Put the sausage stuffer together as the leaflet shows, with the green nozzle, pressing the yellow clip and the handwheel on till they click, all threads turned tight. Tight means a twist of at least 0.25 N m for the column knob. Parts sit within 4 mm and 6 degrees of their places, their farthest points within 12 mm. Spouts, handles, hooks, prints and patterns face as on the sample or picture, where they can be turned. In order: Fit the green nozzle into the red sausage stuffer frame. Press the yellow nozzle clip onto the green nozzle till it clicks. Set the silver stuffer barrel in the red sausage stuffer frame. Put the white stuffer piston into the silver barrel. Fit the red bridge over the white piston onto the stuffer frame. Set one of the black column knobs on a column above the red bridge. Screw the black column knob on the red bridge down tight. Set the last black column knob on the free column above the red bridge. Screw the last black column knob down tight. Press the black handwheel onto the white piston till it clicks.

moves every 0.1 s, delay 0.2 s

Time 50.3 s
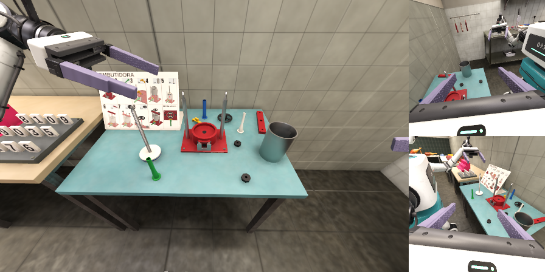C543 R576540278419541541549511586128e627575208 L469529331593537494494499400128e387552280

hold
R500497500 L500497500
R500490500e500491500 L500490500e500491500
R500484500e499483499 L500483500e500483499
R500482500e499481499 L500482499e499480499
R500485500e499484499 L500486500e499484499
R500491500 L500492500
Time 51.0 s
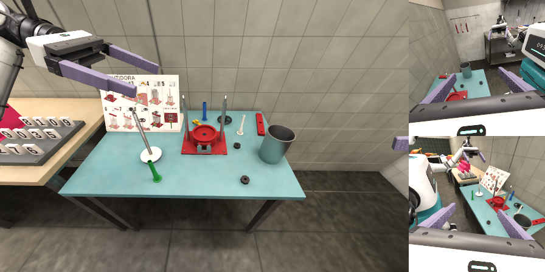C543 R576540278419541541549511586128e627576208 L469528331593536494494499400128e387553280

R500498500
hold
hold
hold
R505502502500501499500 L498502502500501502500
R511504505500502499500 L496505505501501504500
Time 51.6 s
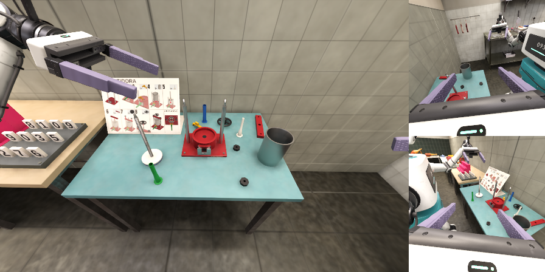C543 R576540278419541541549511586128e627575208 L469529331593537494494499400128e387552280

R519507509500503498500 L492510508501502507500
R526511513499504496500 L489515511501503510500
R534514517499506495500 L488516512501503511500
R540515519499507494500 L488515512502502510500
R543516520499508494500 L490511509502502508500
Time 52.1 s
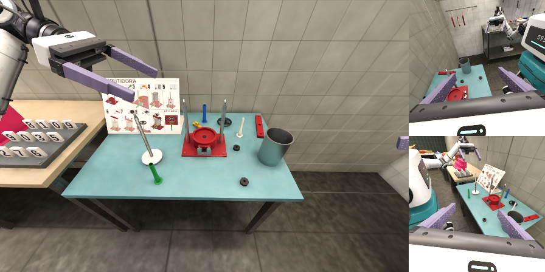C543 R584543282422544544553510584128e627574209 L465533334588546492491499400128e389549283

R543517520500508494500e503492499 L493507506501501506500
R543517520500508494500
R542516519499508494500 L500501500500500501500
R537514517499507495500 L500501500
R530511515500506495500
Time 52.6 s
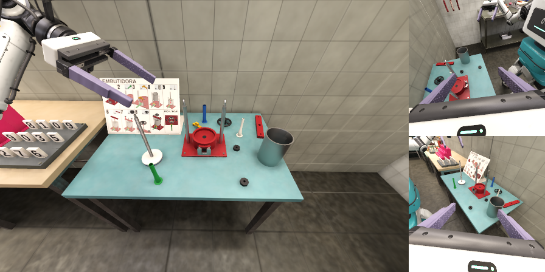C543 R605552291433552553564505577128e629571209 L461538338582557490488500401128e392545286

R521508510500504496500
R513505506500503498500
R507502503
R502500501
hold
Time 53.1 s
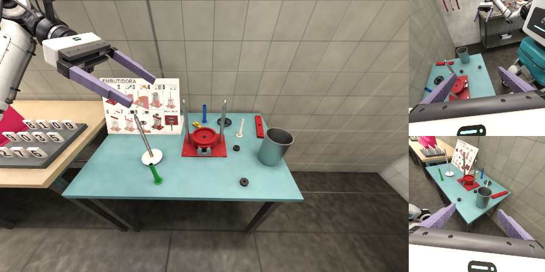C543 R622559299443557559572500570128e631568210 L461539338581557490488500401128e392545286

hold
hold
B501500501
B508500506
B520500517
B534501529
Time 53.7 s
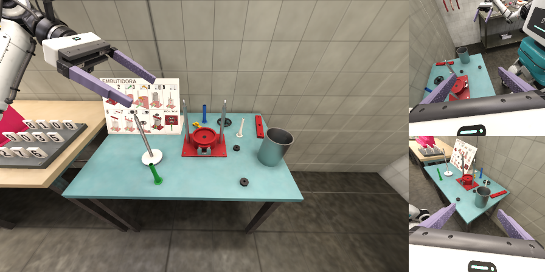C543 R623559300443557559572500569128e631568211 L461538338581557490488500401128e392545286

R499501504 L499502503 B546502539
B554502545
B558502548
L499500500 B557502548
B552503545
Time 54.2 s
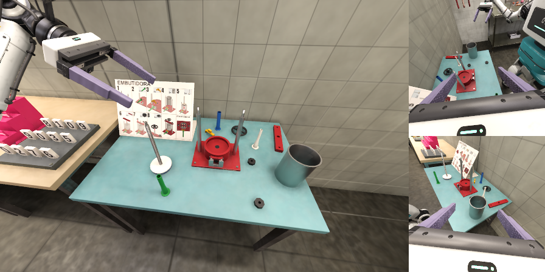C543 R623559300443557559572500569128e631568211 L461539338581557490488500401128e392545286

B544502538
B533501528
B519500517
R501500497 L502499498
hold
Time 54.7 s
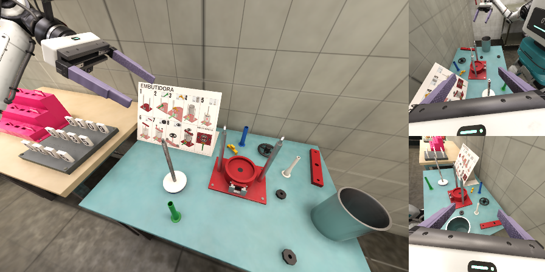C544 R623559300443557559572500569128e631568210 L460539338581557490488500401128e392545285

hold
hold
R500500501
hold
hold
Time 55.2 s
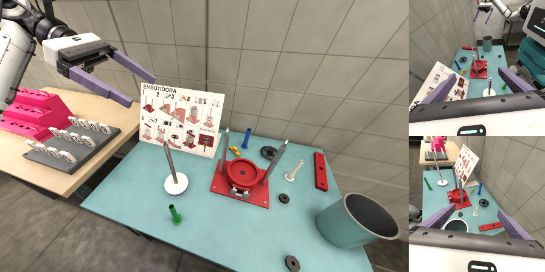C543 R623559300443557559572500569128e631568211 L461538338581557490488500401128e392545286

hold
L500505497500500500460
L499512493500499499460
L499521488500499499460
L498530482500499499500
L499538477499499498460
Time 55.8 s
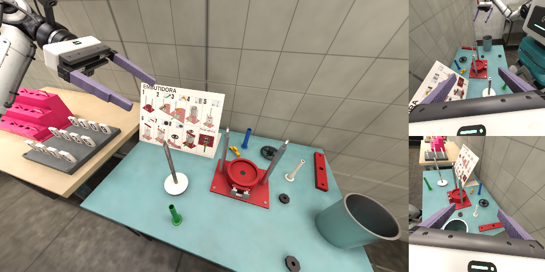C543 R623559300443557559572500569128e631568210 L461541337582557491489500401128e390547284

L499542474499498498460
L499544473500498498473
L500544473500499498500
L500543473499499498500
L501543472
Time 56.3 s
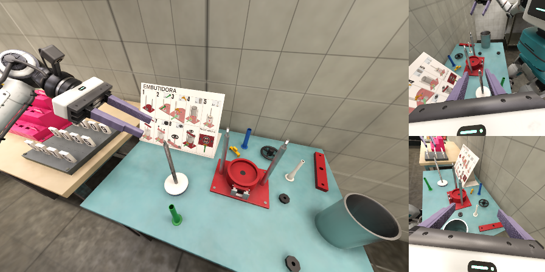C543 R623559300443557559572500569128e631568211 L460562324584554494492500400050e378559266

L502544471500499499500
L503544471500499499500
L504544471499499499500
L505543472499499499500
L507543473500499499500
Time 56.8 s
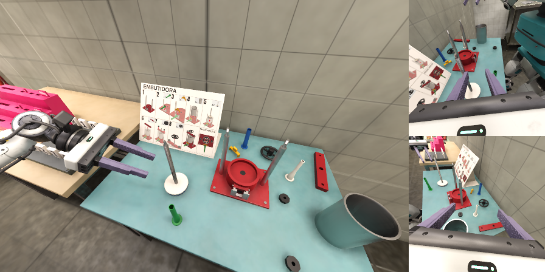C543 R623559300443557559572500569128e631568211 L461587308585552495494500400050e369560245

L509543474
L509539477
L510532481
L508523487500500500500
L505515492
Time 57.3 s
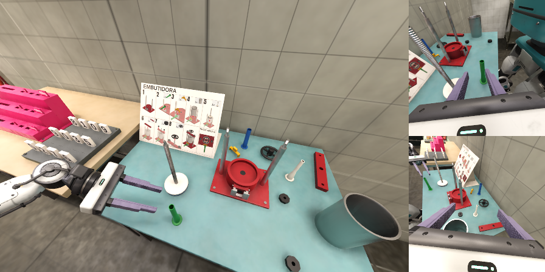C543 R623559300443557559572500569128e631568211 L466610294586550497496500400050e367559235

L502508496
hold
hold
L503501500
L506503500
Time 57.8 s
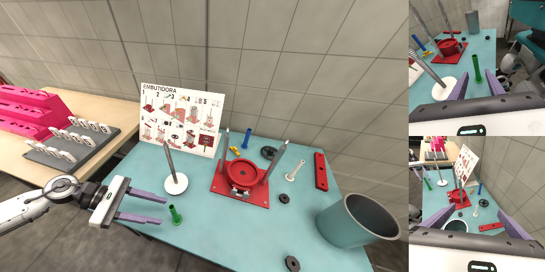C543 R623559300443557559572500569128e631568211 L468618290586550497496500400050e368562233

L510505500
L513507499
L515508499
L516509499
L515508500
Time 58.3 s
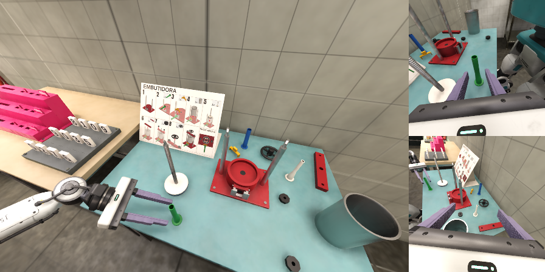C543 R623559300443557559572500569128e631568211 L472620289586550497496500400050e370567234

L512507500
L507504500500500500500
L504503499
hold
hold
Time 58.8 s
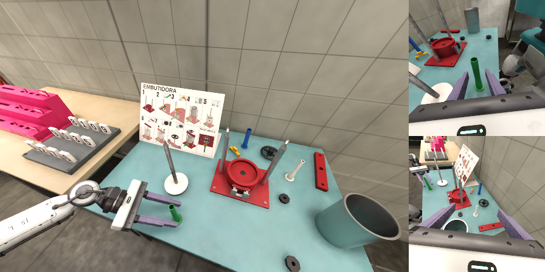C543 R623559300443557559572500569128e631568211 L479624289586550496496500400050e373573236

hold
L500500500500500500496
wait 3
L500500500500500500496
L500500500500500500496
L500500500500500500496
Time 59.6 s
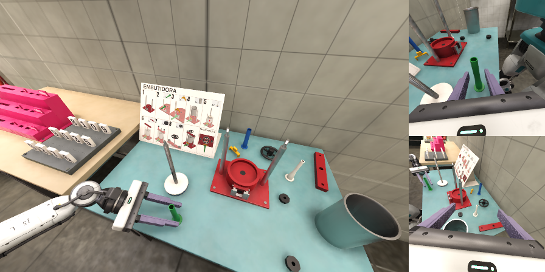C543 R623559300443557559572500569128e631568211 L480624289586550496496500400046e374574236

L500500500500500500496
L500500500500500500496
L500500500500500500496
L500500500500500500496
L500500500500500500496
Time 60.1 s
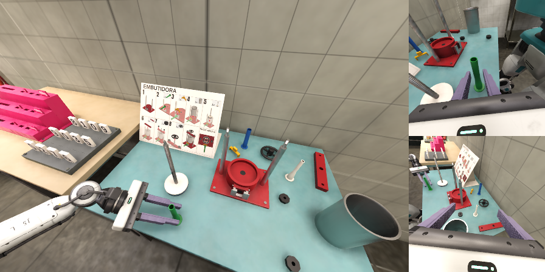C543 R623559300443557559572500569128e631568211 L480624289586550496496500400036e374574236

L500500500500500500496
L500500500500500500496
L500500500500500500496
L500500500500500500496
L500500500500500500496
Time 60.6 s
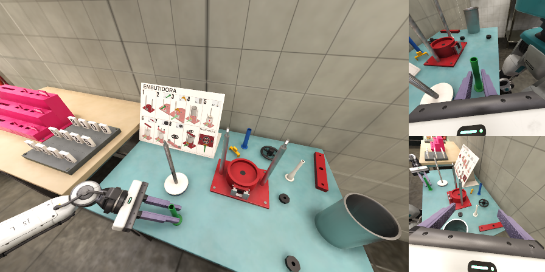C543 R623559300443557559572500569128e631568211 L480624289586550496496500400026e374574236

L500500500500500500496
L500500500500500500496
L500500500500500500496
L500500500500500500496
hold
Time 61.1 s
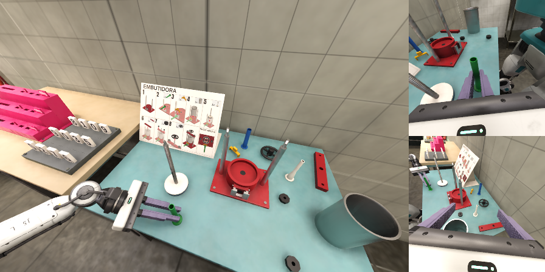C543 R623559300443557559572500569128e631568211 L480624289586550496496500400016e374574236

L500500500500500500496
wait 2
L500496500500500500505
L500492500
L501487501501501500500
L503483501503502500500
L505482501507503501500
L508482501510504501500e497493506
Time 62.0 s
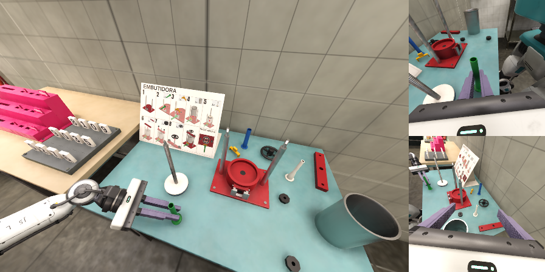C543 R623559300443557559572500569128e631568211 L480621289586550496495501400016e373572237

L511484502513505501500
L513487503515506501500
L516490503515507501500
L518491503515507501500
L519492502515507502500
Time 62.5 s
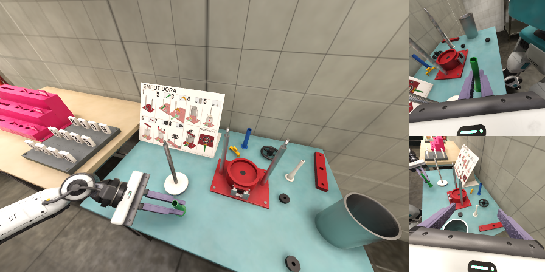C543 R623558300443557559572500569128e631568211 L485612290585553500487521403016e372570240

L519493503516507502500
L521495503516507502500
L522496503515507502500
L522496502515507502500
L523497503516507502500
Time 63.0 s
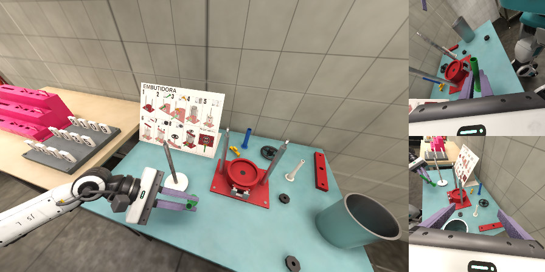C543 R623558300443557559572500569128e631568211 L496608292583555504473548417016e378577247

L523498503516507502500
L523499503515507501500
L523501503515507501500
L523502503516506502500
L523502502516506502500
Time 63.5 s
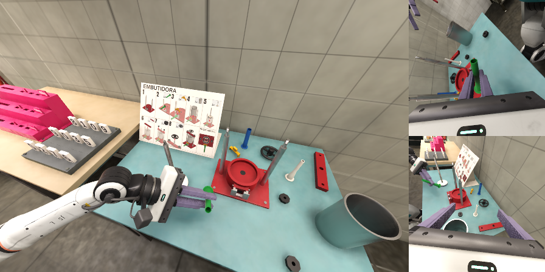C543 R623558300443557559572500569128e631568211 L509606294582556510460569439015e388585254

L522503502515506502500
L521504503515506502500
L520504503516507501500
L519506502516507501500
L517507502516506502500
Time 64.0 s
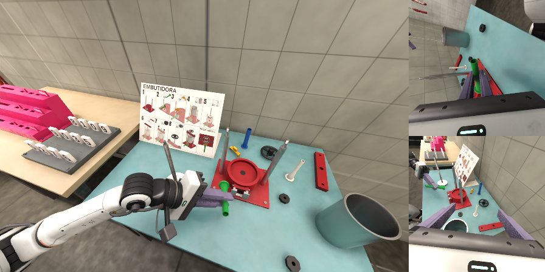C543 R623558300443557559572500569128e631568211 L522608295582555516451581468015e399592260

L516507501516505502500
L514509502515505502500
L511510502514505502500
L508511501513505501500
L506512500510504501500
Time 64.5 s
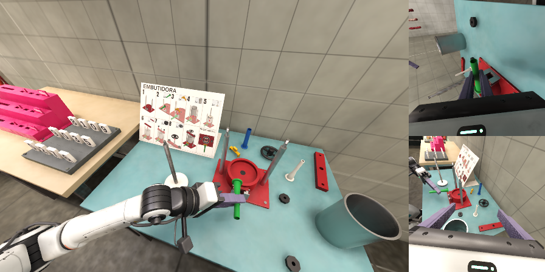C543 R623558300443557559572500569128e631568211 L530611296582552523447585497015e406596261

L504511500506502501500
L502509500503501501500
L500506500
hold
hold
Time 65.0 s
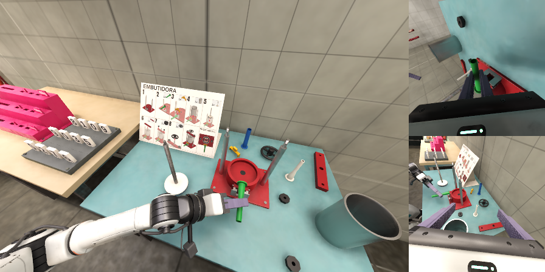C543 R623558300443557559572500569128e631568211 L534617297583550526445582517015e407597260

hold
L500503499
L500505498
L499506498
L499506499
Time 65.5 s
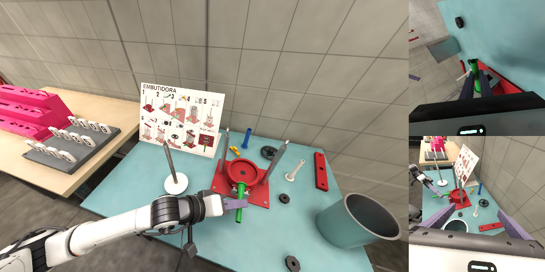C543 R623558300443557559572500569128e631568211 L534619296583550526445582517015e407598260

L500506500
L501507500
L501505501
L501506502
L500508502
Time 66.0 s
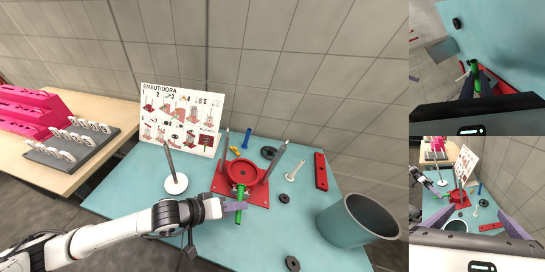C543 R623558300443557559572500569128e631568211 L534622296583549527446582518015e407598258

L499510501
L499509501498500502500
L498508502
hold
hold
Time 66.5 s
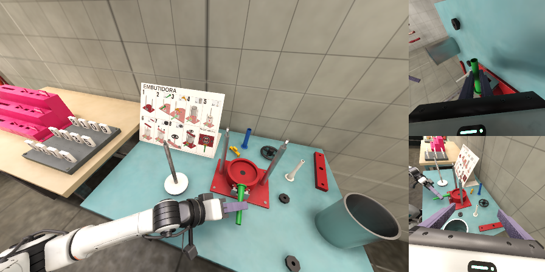C543 R623558300443557559572500569128e631568211 L535623296584548527447582520015e406598258

L498505502
L498504503
L497504503
hold
L497504501
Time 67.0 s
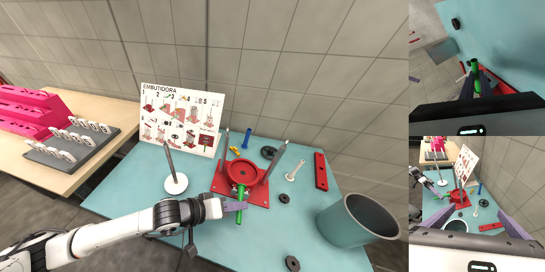C543 R623559300443557559572500569128e631568211 L535623297583549526446582519015e407598259

L497504500
L498504499
L499504499
L500504499
L500504500
L500504501
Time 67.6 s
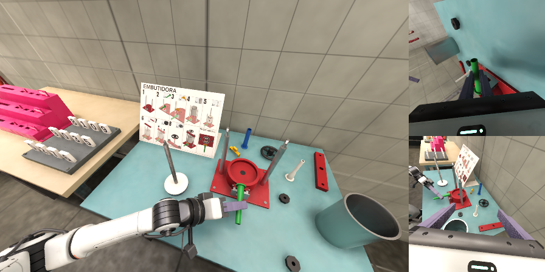C543 R623558300443557559572500569128e631568211 L534623297583549527446582519015e406598258

hold
L499504502
L498504502
L497504502
hold
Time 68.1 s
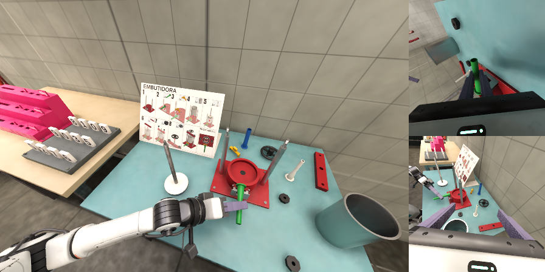C543 R623558300443557559572500569128e631568211 L535623297583549526446582519015e407598259

L498506501
L499507500
L499507500
hold
hold
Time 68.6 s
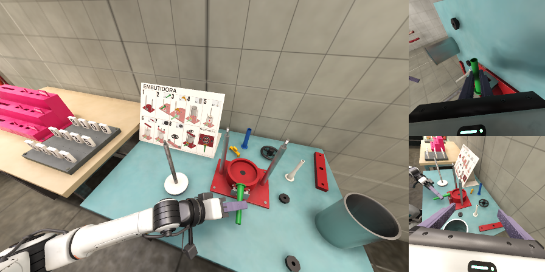C543 R623558300443557559572500569128e631568211 L535623297583548527446582520015e406598258

L498505500
L498503500
L498500500497500502500
L498496499497501501500
L498493497497502501500
L499491497497503501500
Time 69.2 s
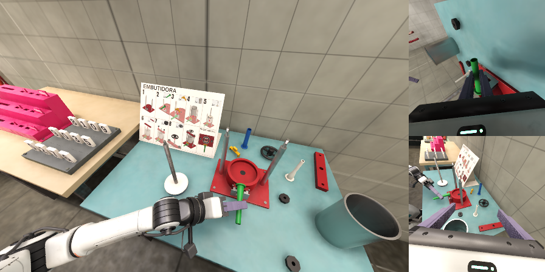C543 R623558300443557559572500569128e631568211 L534622297583550525445582518015e406598259

L500493497498503501500
L500496497499502500500
L500498498499501500500
hold
hold
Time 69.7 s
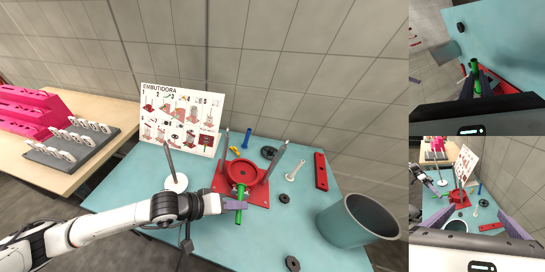C543 R623558300443557559572500569128e631568211 L534619295583552520445582517015e405595263

hold
L500501500499502500500
L500503499498503500500
L500505499
L500505500
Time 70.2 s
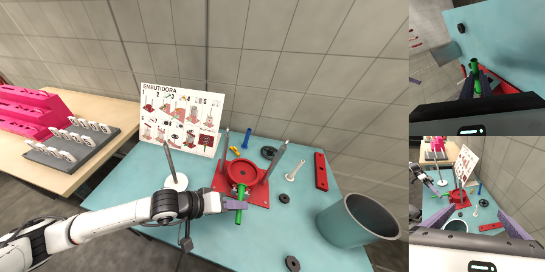C543 R623558300443557559572500569128e631568211 L534619295584552517445582517015e405594264

L500506500
L500507500
L500506502
L501504503
L500504502500500501500
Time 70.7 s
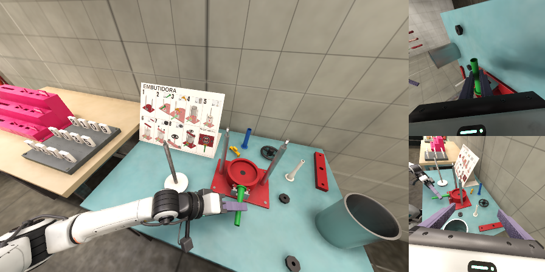C543 R623558300443557559572500569128e631568211 L534622295584552516445582517015e405594264

L500504501
L500504501
hold
hold
hold
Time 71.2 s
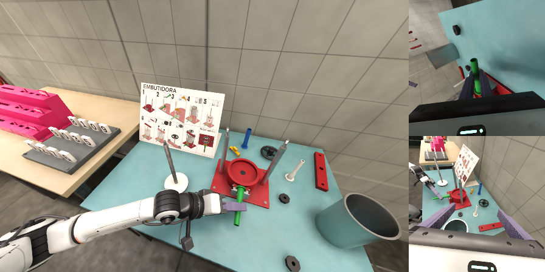C543 R623558300443557559572500569128e631568211 L534625295583553516445582517015e405594265

L500502500
L500505500
L500509500
L500511500
L500511500
L500510500
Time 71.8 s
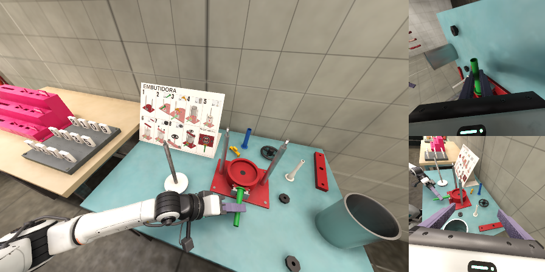C543 R623558300443557559572500569128e631568211 L534627295583553516445582517015e405594264

L500507500
L500504500
hold
hold
hold
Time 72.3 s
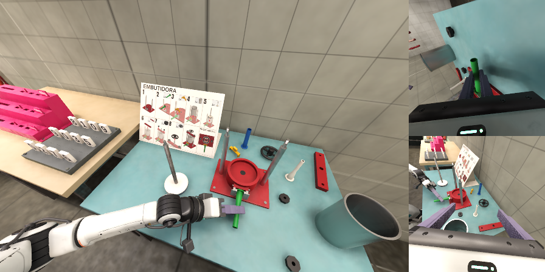C543 R623558300443557559572500569128e631568211 L534631295583553516445582517015e406595263

L500500500500500500515
hold
hold
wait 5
R498505502501499500460 L496497499
R495510505502497499460 L491494499
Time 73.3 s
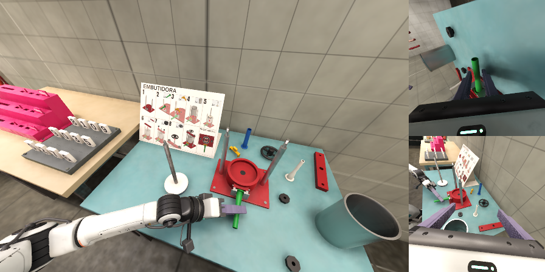C543 R623558300443557559572500569128e631568211 L534631295583553516445582517030e406595263

R491517511503494498460 L485490500499500500500
R487524516504491497500 L480485500498499500500
R483529520506489496460 L476480500495497500500
R480530524507488495467 L474476500492496499500
R478527527507487495500 L475474500489495499500
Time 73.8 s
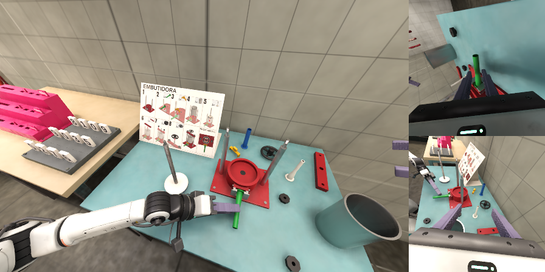C543 R618568305439556555564494577088e630570211 L526626295583553516444582514030e399591262

R477523528508487494500 L477473502486494500500
R476517529508487492500 L479472503485493500500
R475512530508487491500 L480471504485492500500
R475509530507488490500 L480472505485492500500
R474506530507490489500 L480472506485493500500
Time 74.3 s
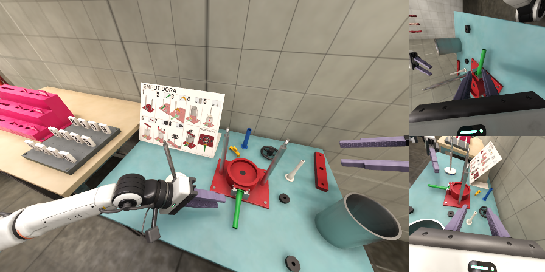C543 R605581321432557546540476588058e632568219 L513611296582556513445583487030e388580262

R475504529506491489500 L481472507485493500500
R477502527505491488500 L482473508486493500500
R477502527505492487500 L482473509486492499500
R474503527504492487500 L481472510485492499500
R473504526503492486500 L480472512485492500500
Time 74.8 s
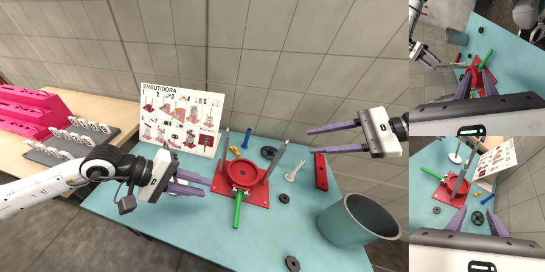C543 R591584336437567540514460590058e634559235 L502595299580560509449574457030e381570263

R473504525502492485500 L481472513485492500500
R473506523500493485500 L481472514485492500500
R474508521499493485500 L480472515485492499500
R473511520499493485500 L479472517485492499500
R472513519498493485500 L479473519485492500500
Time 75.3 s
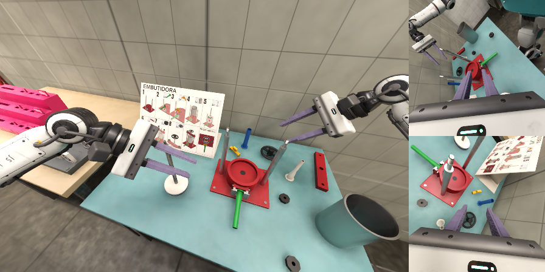C543 R576587350452581532488457590058e625563259 L491579306579561504459558429030e377561264

R472516518496493485500 L479475521485492499500
R472518517495493485500 L479477522485492499500
R472521515494492486500 L477479525485492500500
R471524514494492487500 L476481527485493500500
R470527513493492488500 L475485529485493499500
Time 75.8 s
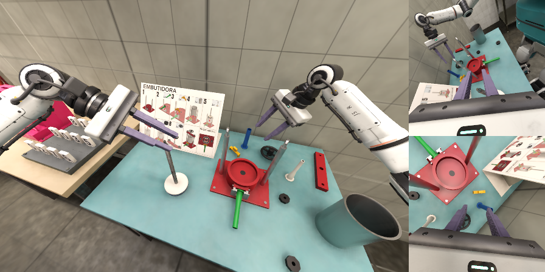C543 R560596360473594520464471589058e609560281 L479564318580560498472534410030e378555268

R470529511492493488500 L474490530485492499500
R473527509493494490500 L476494529486493500500
R477524508494494492500 L479497526489494500500
R484519506495496494500 L485500519492496500500
R489512504497498497500 L489501512495497500500
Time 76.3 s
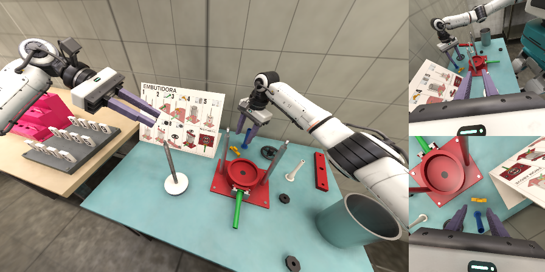C543 R545611366493600503448494585058e583555296 L465558334581558492485507401030e383551276

R495506502499499499500 L495500506498498501500
L499500502
L500501501500500500500
L500501500
hold
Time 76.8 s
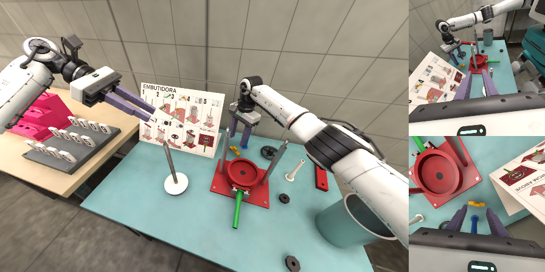C543 R540615368498600498445500583058e570552299 L461558338581557491489500401030e385550279

hold
R500500500e503493501
Re506486502
Re505486502
Re504485502
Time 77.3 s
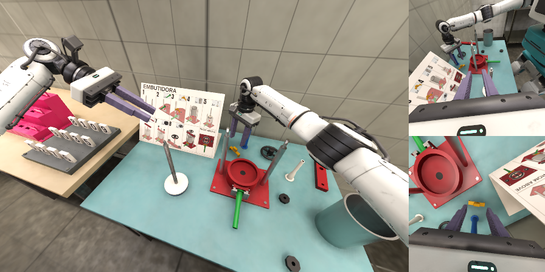C543 R540616368498600499445500583058e571552299 L461558338582557491489500401030e385550279

Re503485502
R500500500500500500500e501486502
Re501486501
Re499486501 Le499498500
Re499488501
